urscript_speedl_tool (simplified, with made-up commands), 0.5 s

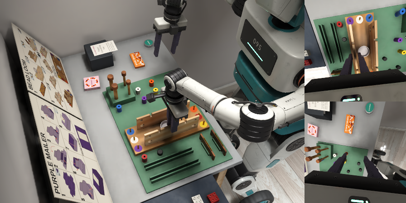R 54 960 1058, -13 99 -6, 91 15 38, 70. L 76 1019 708, 0 100 0, -39 0 92, 22. Base. Camera 1114, 0 78 63, 100 0 0

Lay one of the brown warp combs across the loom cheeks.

right: speedl(in_tool([0.000, 0.000, 0.000, 0.00, 0.00, 0.00]), a=5)
right: rq_move(115)
left: speedl(in_tool([-0.037, -0.034, -0.071, 0.00, 0.01, -0.48]), a=5)
left: rq_move(211)
set_base([0.000, 0.000, 0.000])
